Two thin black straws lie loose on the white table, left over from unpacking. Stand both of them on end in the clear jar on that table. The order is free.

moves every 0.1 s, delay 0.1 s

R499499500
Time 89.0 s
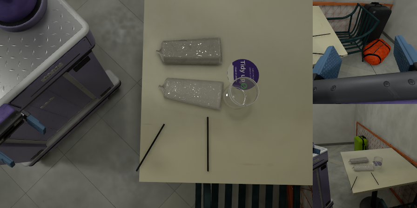C581 R429676249581506442449459424094e409572289

R502499499501499500500
R507499497503499501500
R515498493506498503500
R525497489509496505500
R536496484512494507500
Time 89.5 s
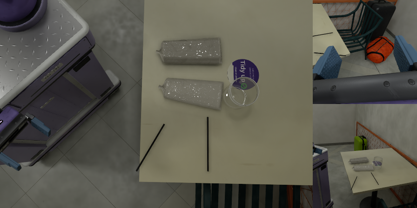C581 R434676246582512445452463420094e411570292

R546496480516494510500
R553497480517495512500
R557498480517496513500
R557500482515498514500e517495518
R557501484514500515500
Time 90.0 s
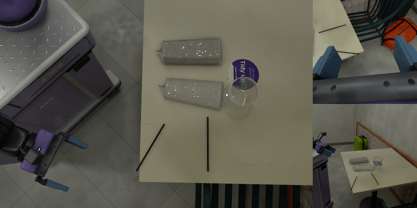C581 R462675235582543461466480408094e421564305

R558503488514502515500
R559506491512504515500
R558509495511507514500
R559512498510509512494
R556516502508512510500
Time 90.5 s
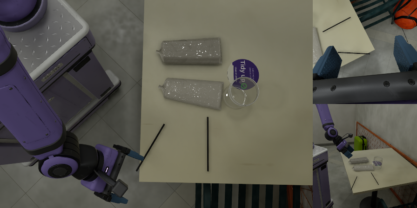C581 R494679230564571470463494407094e434566309

R553520507506515509494
R548523512505517506500
R547527516504519503500
R542530519502521501496
R538533522501522500500
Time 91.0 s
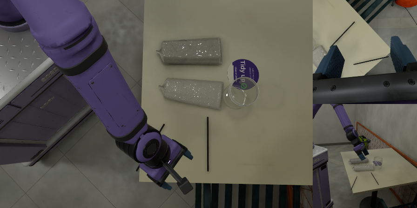C581 R522692235545581462437498422079e456575313

R531533522500521499500
R523530519498519499500e522520499
R517527517497516498500e514518493
R516526517497515497500e519520499
R518535524496518497497
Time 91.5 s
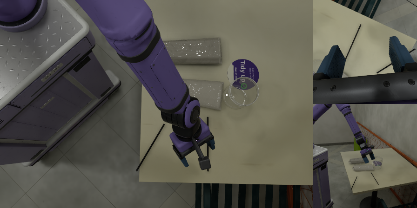C581 R537708246530579447414499449079e473587316

R517544527495520498500
R515549529494520498500
R512551529494518498500
R509551528494514498500
R506551526495511498500
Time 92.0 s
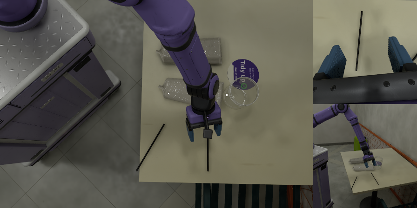C581 R546734260512573432402499482076e492607323

R504544521497507499500
R502535516499504500500
R501523511
R499513506
R499505503499500499500
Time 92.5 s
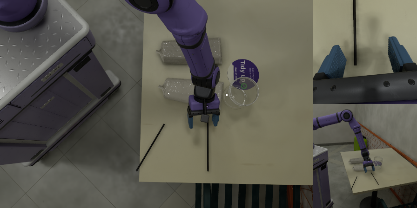C581 R548754269506570429400500492076e503627329

hold
R499499500500500500500
hold
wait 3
R498498500
R498497500
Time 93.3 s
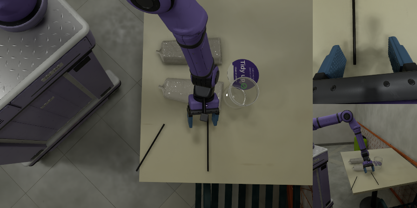C581 R548755270506569428400500492076e503628330

hold
hold
hold
R499499500500500500497
R500501498
